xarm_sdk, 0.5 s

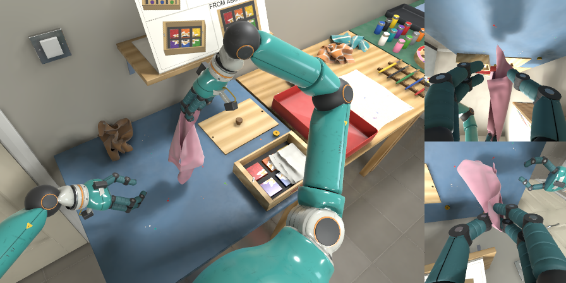R 469 -124 346, 27 35 -90, -21 93 30, 0, tips 0 -3 145, 12 5 146, -12 1 147. L 465 67 145, 0 -82 -58, 100 0 0, 36, tips 0 27 146, 12 -26 146, -12 -26 146. Base. Camera 31 132 862, 50 -37 -78, -56 -83 3
right.set_servo_cartesian([469.4, -123.6, 345.6, 161.7, 19.3, -173.3])
right.set_gripper_position(0)
right.move_thumb(0.0, -3.1, 145.1)
right.move_index(11.5, 4.9, 146.0)
right.move_middle(-11.5, 1.1, 146.8)
left.set_servo_cartesian([465.3, 67.5, 145.4, -179.7, 54.8, 90.2])
left.set_gripper_position(241)
left.move_thumb(0.0, 27.3, 145.7)
left.move_index(11.5, -25.5, 146.5)
left.move_middle(-11.5, -25.6, 146.5)
base.move(0.0, 0.0, 0.0)

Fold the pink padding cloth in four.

right.set_servo_cartesian([465.8, -122.2, 344.6, 145.3, 15.1, -175.2])
right.move_thumb(0.0, 20.8, 130.3)
right.move_index(11.5, -13.6, 136.9)
right.move_middle(-11.5, -17.3, 136.1)
left.set_servo_cartesian([465.3, 67.2, 145.4, -179.6, 54.7, 90.2])
left.move_thumb(0.0, 27.3, 144.9)
left.move_index(11.5, -25.7, 146.3)
left.move_middle(-11.5, -25.8, 146.3)
